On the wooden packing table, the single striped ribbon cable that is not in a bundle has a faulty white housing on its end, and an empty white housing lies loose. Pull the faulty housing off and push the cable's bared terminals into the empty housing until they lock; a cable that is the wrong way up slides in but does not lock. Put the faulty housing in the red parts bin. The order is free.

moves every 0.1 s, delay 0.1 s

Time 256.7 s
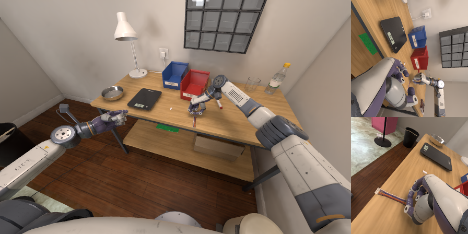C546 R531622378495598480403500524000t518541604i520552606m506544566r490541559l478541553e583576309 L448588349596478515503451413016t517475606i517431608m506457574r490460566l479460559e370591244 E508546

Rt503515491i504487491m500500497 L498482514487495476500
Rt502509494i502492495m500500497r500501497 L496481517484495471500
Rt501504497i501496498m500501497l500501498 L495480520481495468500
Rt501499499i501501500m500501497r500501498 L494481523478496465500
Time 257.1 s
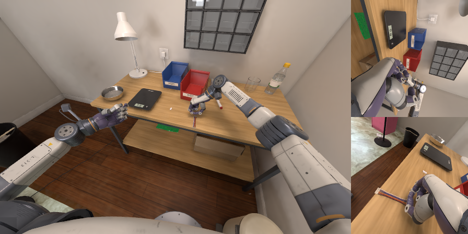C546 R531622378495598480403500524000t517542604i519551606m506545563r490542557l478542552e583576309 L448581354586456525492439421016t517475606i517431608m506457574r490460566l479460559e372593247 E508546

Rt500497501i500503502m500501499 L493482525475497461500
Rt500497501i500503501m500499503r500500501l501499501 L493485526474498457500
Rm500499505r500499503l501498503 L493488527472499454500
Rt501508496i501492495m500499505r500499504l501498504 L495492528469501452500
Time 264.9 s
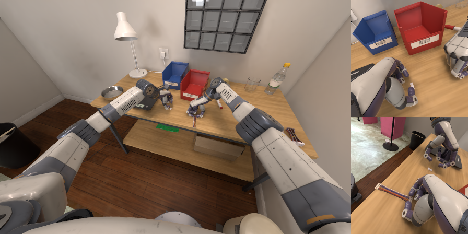C546 R531628379495595470401500517006t518531606i518561608m506544573r490540565l479539558e567572314 L494620397536593489470500405016t517475606i517431608m506457574r490460566l479460559e414589318 E508546

Rt501513494m500500497r500500497l501501498
Rt501512494i501486493m500500497l501500498
Rt500511495i496488493m500500497r500500497l500500498
Rt501510496m500500497r500500497l500500498
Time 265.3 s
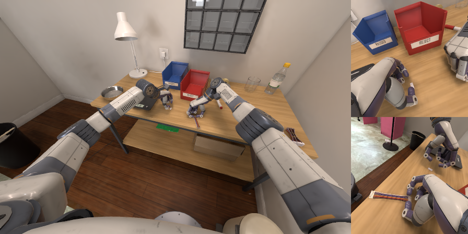C546 R531628379495595470401500517005t518532606i525560608m506544569r490540561l479540555e567572314 L494620397536593489470500405016t517475606i517431608m506457574r490460566l479460559e414589318 E508546

Rt501509496i498489494m500500497l500500498
R500498501499504500500t501508495i501490495m500500497r500501497l500501498
R500489502499510500500m500500497
R500484502500516501500t500506496i501492496l500501499 L500501500499500499500
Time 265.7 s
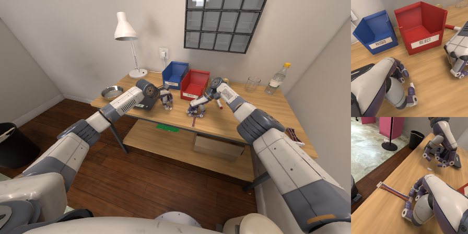C546 R531627379494595470402500519006t519531607i518561608m506544566r490540558l479540553e568572313 L494620397536593489470500405016t517475606i517431608m506457574r490460566l479460559e415589318 E508546

R500487501500520501500t500503498i501495498m500501498r499501499l500501499
R500494501499522501500m500501500r499502500e537511486 L500501500
R500497502499523501500l500501500e533508486
R500499502499523501500m500500502r500501501l500500501 L500502500500500499500
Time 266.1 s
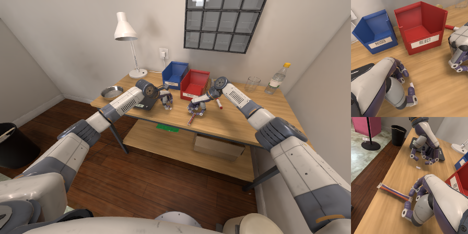C546 R530622380486595472410500543007t519531607i518561608m506544563r490542557l478541551e583577309 L494620397537592488470500405016t517475606i517431608m506457574r490460566l479460559e414589318 E508546

R499499502500523501500r500500501
R499499502500523501500 L500501500
R499499502500523501500 L500501500500500499500
R500499502499523502500
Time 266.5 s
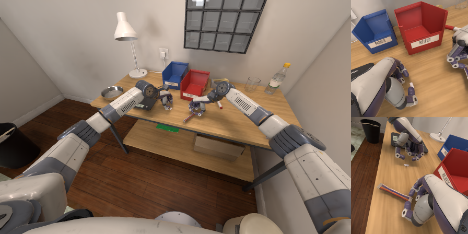C546 R530622381476594478431499572007t519531607i518561608m506544565r490542558l478541552e594580303 L494620397538592489470500405016t517475606i517431608m506457574r490460566l479460559e414590318 E508546

R500499502499523502500 L500501500
R500500501499523501500 L500501500499500499500
R499500501500523500500e513495494
R498500502500523501500 L500501500
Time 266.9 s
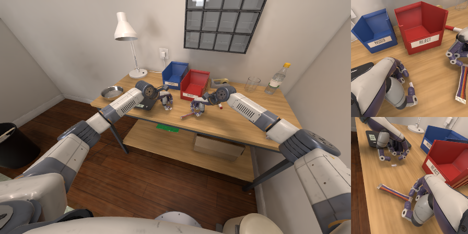C546 R530622382469594485454499589007t519531607i518561608m506544565r490542558l478541552e601581299 L494621397539591488470500405016t517475606i517431608m506457574r490460566l479460559e414590317 E508546

R499499502500523501500t499503498l501500501 L500501500
R499500501499523501500l501500500 L500501500500500499500
R499500501499523501500
R498500502499523501500 L500501500
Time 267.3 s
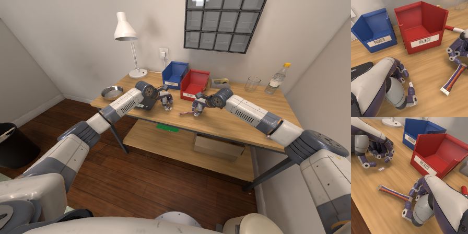C546 R529621383465593496488499599007t518531607i518561609m506544565r490542558l479541553e604580298 L494621397540591487470500405016t517475606i517431608m506457574r490460566l479460559e414590317 E508546

R498500502499523501500 L500501500500500499500
R498500502499523501500
R497501502499523501500l500500501 L500501500
R496501502499523500500e486503507 L500501500
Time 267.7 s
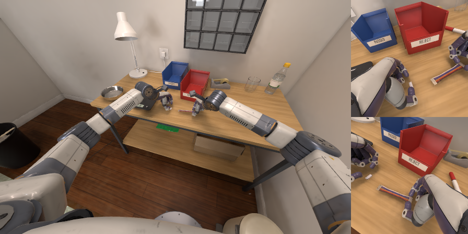C546 R528621384464593505516501599007t518531607i518561609m506544565r490542558l479541552e602582298 L494621397541591488470500405016t517475606i517431608m506457574r490460566l479460559e414591317 E508546

R496501502500523500500e484502508 L500502500499500499500
R496502502500522500500e483503508
R495504502499519501500 L500501500500500499500
R493507503499514500500
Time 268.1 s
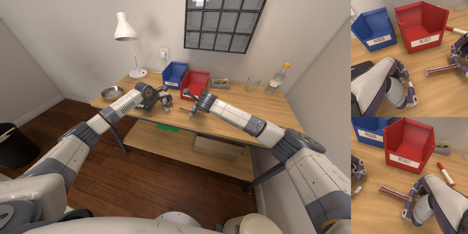C546 R527622385466593516546501589007t518531607i518561609m506544565r490542558l478541553e596583301 L494622397541590487470500405016t517475606i517431608m506457574r490460566l479460559e414591317 E508546

R491509503
R492509502500502500500m500500501
hold
hold
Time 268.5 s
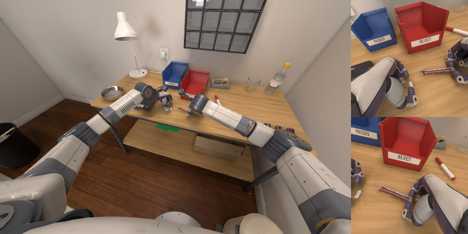C546 R524625386468593519557502582007t518531607i518561609m506544565r490542558l478541553e590585303 L494622397542590487470500405016t517475606i517431608m506457574r490460566l479460559e414591317 E508546

hold
R500500501500494499500t500505497i501493497
R500500502501489499500t500506496i501492496m500500498r500500499l500500499
R500500502501486500500
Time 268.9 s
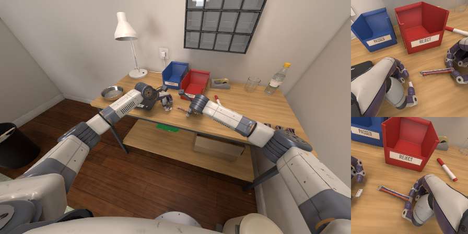C546 R524625387468593518553502585007t518531607i518561609m506544566r490542558l478541553e590585303 L494622397542590487470500405016t517475606i517431608m506457574r490460566l479460559e414591317 E508546

R499500501501485500500m500500497r500501498l500500498
R499500501501485500500
R499500502501486500500
R500499501501491500500
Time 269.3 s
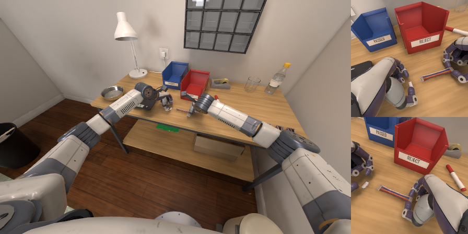C546 R523626387465593513534500594007t518531607i518561609m506545563r490543556l478541551e593585302 L494622397542590487470500405016t517475606i517431608m506457574r490460566l479460559e414591317 E508546

Re504496500
R500500500 Le498497501
hold
hold
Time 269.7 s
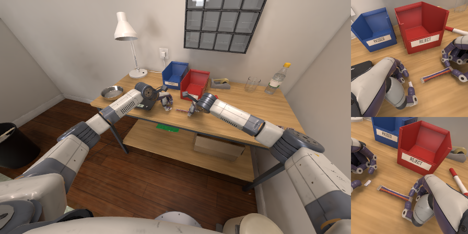C546 R523625387464593511529499596007t518531607i518561609m506544563r490543556l478541551e595583301 L494622397542590487470500405016t517475606i517431608m506457574r490460566l479460559e414591317 E508546

hold
hold
L500506501501500504500
L501512501502500507500
L502512500
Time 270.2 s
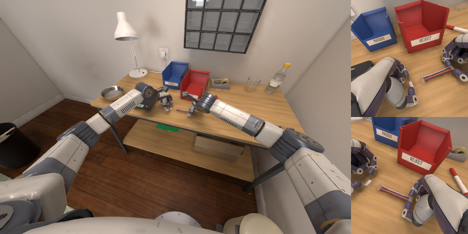C546 R523625387464593511529500596007t518531607i518561609m506544563r490543556l478541551e595584301 L494624397539591488470500405016t517475606i517431608m506457574r490460566l479460559e414590317 E508546

L501509500
L499508500
L499507500
L500505500
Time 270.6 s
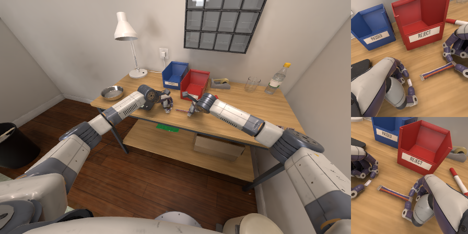C546 R523625387464593511529500596007t518531607i518561609m506544563r490543556l478541551e595584301 L494627397536593489470500405016t517475606i517431608m506457574r490460566l479460559e415591317 E508546

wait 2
L500502500t500500501
Lt500496501i500505500
hold
Lt501496500
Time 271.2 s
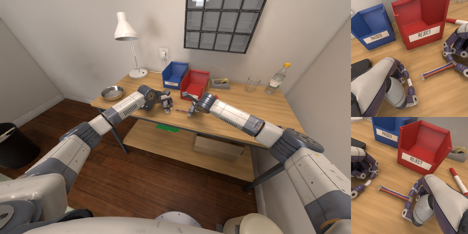C546 R523625387464593511529500596007t518531607i518561609m506544563r490543556l478541551e595584302 L494627397536593489470500405014t517474606i517433608m506457574r490460566l479460559e415592317 E508546

Lt500497500i500505500
L500502500i501505500
Lt500498500i501505500
R500500500 Lt500497500i501505500
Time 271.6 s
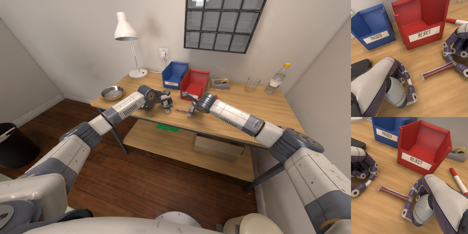C546 R523625387464593511529500596007t518531607i518561609m506544563r490543556l478541551e595584301 L494627397536593489470500405008t518470606i518438608m506457574r490460566l479460559e415592317 E508546

Lt500499499i500502499
Lt500497499i500503498m500499498r500500498l500500499
Lt500495498i501506497m501500497r500500497l500500498
hold
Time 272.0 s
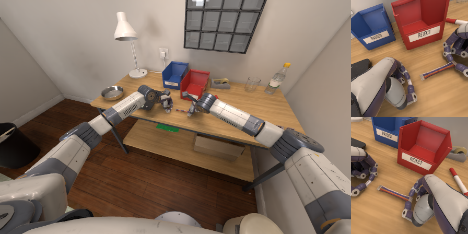C546 R523625387464593511529500596007t518531607i518561609m506544563r490543556l478541551e595584301 L494627397536593489470500405007t518470606i518439608m506457573r490460565l479460559e415592317 E508546

Lt500494498i501507497m500500497r500500497l500500498
Lt500494497i501508496m500500497r500500497l500500498
hold
R498500502500498500500 Lt500493497i501509496m500500497r500499498l501499498
R495500505500496500500 Lt500492496i502510495r500499498l501499498
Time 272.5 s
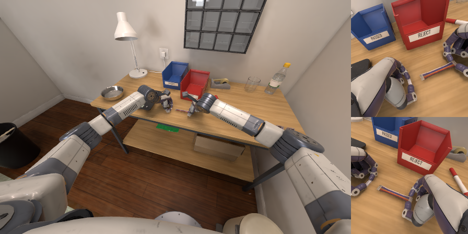C546 R523625387464593511529500596007t518531607i518561609m506544563r490543556l478541551e595584301 L494627397536593489470500405006t518469607i518439608m506457569r490460561l478460556e415592317 E508546

R493500507501494500500
R493501508501493500500 Lt500491495i502511494m500499498r500499498l500499498
R493501508501493500500
R492500508502493500500 Lt500490495i502512494m500499498r500499498l500499498
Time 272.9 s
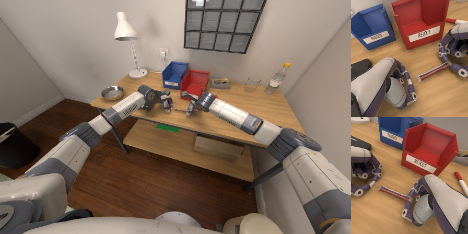C546 R521625390464593509522499598007t518531607i518561609m506544563r490543556l478541551e593583303 L494627397536593489470500405007t518469607i518439608m506456566r490459559l479459554e415592317 E508546

R493500506502494500500
R497500504 Lt500489495m500499498r500499498
hold
hold
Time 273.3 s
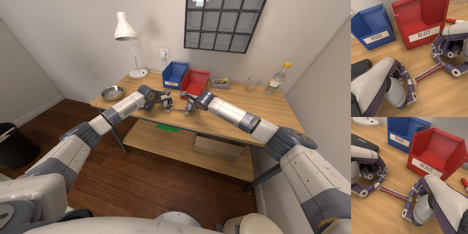C546 R518625392463593508515497599007t518531607i518561609m506544563r490543556l478541551e591583304 L494627397536593489470500405007t518469607i518439608m506455564r490458557l478458552e415592317 E508546

hold
R500501502499499500500
R499501503498497500500
R498500503
hold
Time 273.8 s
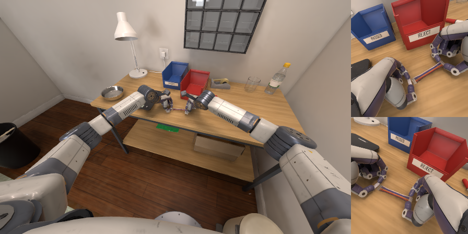C546 R518625393463593507513498599007t518531607i518561609m506544563r490543556l478541551e591582304 L494627397536593489470500405007t518469607i518439608m506455563r490458556l478458552e415592317 E508546

R499501501
hold
hold
R499501501
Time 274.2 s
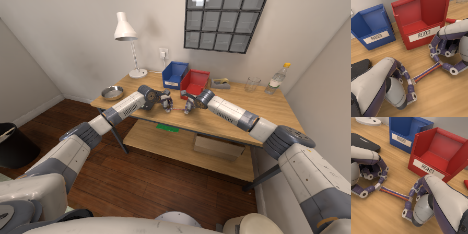C546 R518625393463593506512498599007t518531607i518561609m506544563r490543556l478541551e590582304 L494627397536593489470500405007t518469607i518439608m506455563r490458556l478458552e415592317 E508546

R500501502
hold
R500500501500501500500
R499500500500502500500t499506497i502491495m500501500l500501500
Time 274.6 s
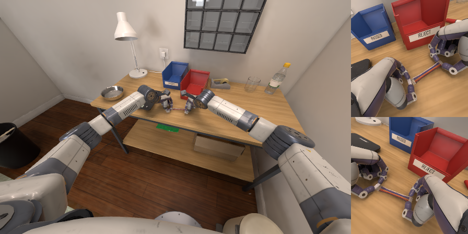C546 R518626393463593506512498599007t518531607i518561609m506544563r490543556l478541551e590582305 L494627397536593489470500405007t518469607i518439608m506455563r490458556l478458552e415592317 E508546

R499500498500504500500
R498501497500505500500
R498501495500506500500t500507496i502491495
R498501494500506500500i501491496
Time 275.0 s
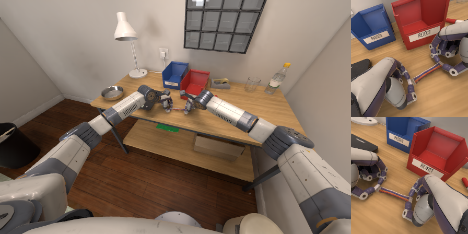C546 R518625393463593508517498599007t517531607i518561608m506545563r490543556l478542551e590583304 L494627397536593489470500405007t518469607i518439608m506455563r490458556l478458552e415592317 E508546

R498500496500504500500
R499500498
R498500500
hold
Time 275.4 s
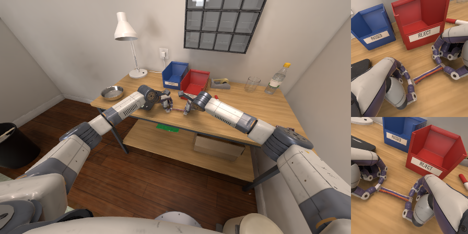C546 R517625391464593510522498597007t517531607i518561609m506545563r490543556l478542551e590584304 L494627397536593489470500405007t518469607i518439608m506455563r490458556l478458552e415592317 E508546

R498500501
hold
hold
R499501500
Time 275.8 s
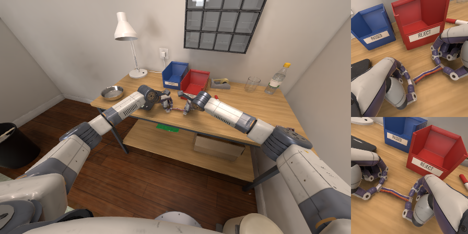C546 R516625391464593510522498597007t517531607i518561609m506545563r490543556l478542551e589584304 L494627397536593489470500405007t518469607i518439608m506455563r490458556l478458552e415592317 E508546

hold
hold
hold
R503500501
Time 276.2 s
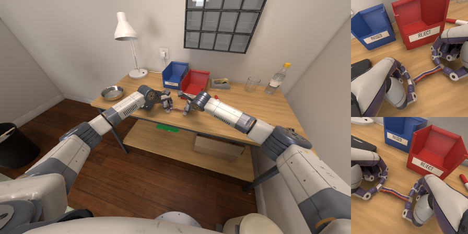C546 R516625391464593510522498597007t517531607i518561609m506545563r490543556l478542551e589584304 L494627397536593489470500405007t518469607i518439608m506455563r490458556l478458552e415592317 E508546

R506500502501498499500
R507499504501494499500e506494500
R505499506500491500500e505492501
R503499506500493500500
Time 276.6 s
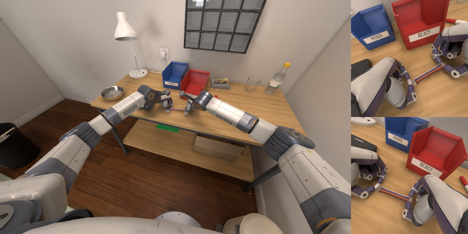C546 R518625392464593509519497598007t517531607i518561609m506545563r490543556l478542551e590583304 L494627397536593489470500405007t518469607i518439608m506455563r490458556l478458552e415592317 E508546

hold
hold
hold
R500500500498502501500
R499500501496503501500
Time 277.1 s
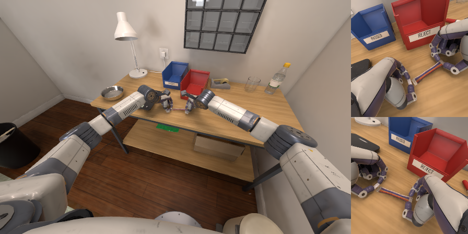C546 R518625393463593507513497599007t517531607i518561609m506545563r490543556l478542551e591581304 L494627397536593489470500405007t518469607i518439608m506455563r490458556l478458552e415592317 E508546

R499500501
hold
hold
R500500500498502501500
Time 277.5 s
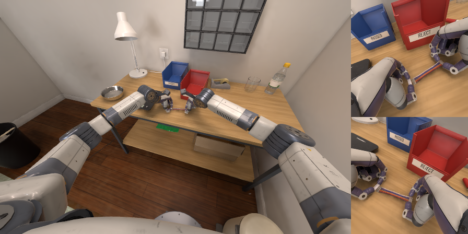C546 R518625393463593505515501599007t517531607i518561609m506545563r490543556l478542551e590581305 L494627397536593489470500405007t518469607i518439608m506455563r490458556l478458552e415592317 E508546

R499500500496503501500
R499500500496503501500
hold
R500501500
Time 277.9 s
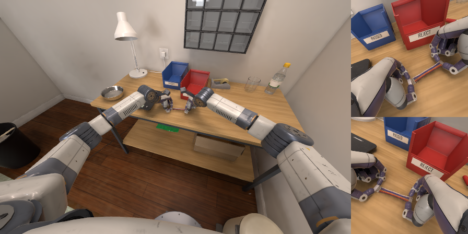C546 R518625393462592502519505598007t517531607i518561609m506545563r490543556l478542551e589581306 L494627397536593489470500405007t518469607i518439608m506455563r490458556l478458552e415592317 E508546

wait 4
R499500500
hold
R499500500
R499500501
hold
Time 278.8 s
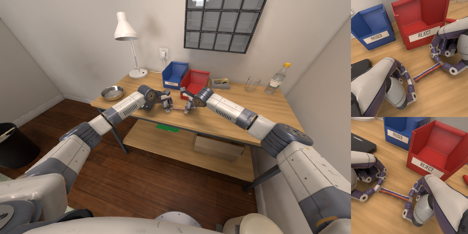C546 R518625393462592502519505598007t517531607i518561609m506545563r490543556l478542551e588581306 L494627397536593489470500405007t518469607i518439608m506455563r490458556l478458552e415592317 E508546

hold
R500501501
R500501501499501500500
R500501500499502500500t501506496i501492496
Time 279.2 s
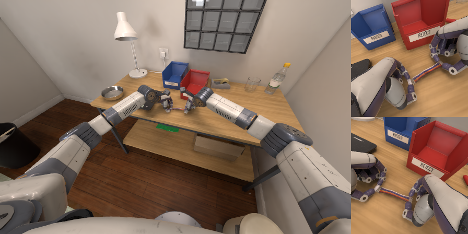C546 R518625393462592502519505598007t517531607i518561609m506545563r490543556l478542551e588581306 L494627397536593489470500405007t518469607i518439608m506455563r490458556l478458552e415592317 E508546

R499500498500503500500
R499500496500504500500
R499500496500505500500
R499501496500505500500
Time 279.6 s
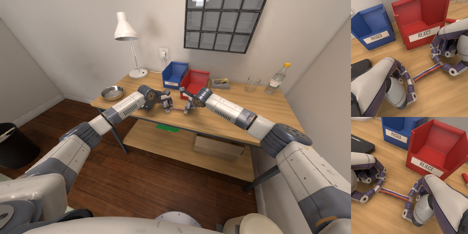C546 R517625392462592503522506597007t517531607i518561609m506545563r490543556l478542551e588581306 L494627397536593489470500405007t518469607i518439608m506455563r490458556l478458552e415592317 E508546

R498501497
hold
hold
hold
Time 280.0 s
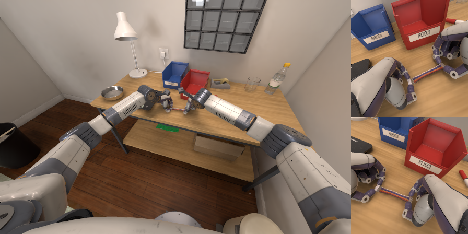C546 R517625391462592505527506596007t517531607i518561608m506545563r490543556l478542551e588582305 L494627397536593489470500405007t518469607i518439608m506455563r490458556l478458552e415592317 E508546

hold
R500501501
R501501501
R501502501
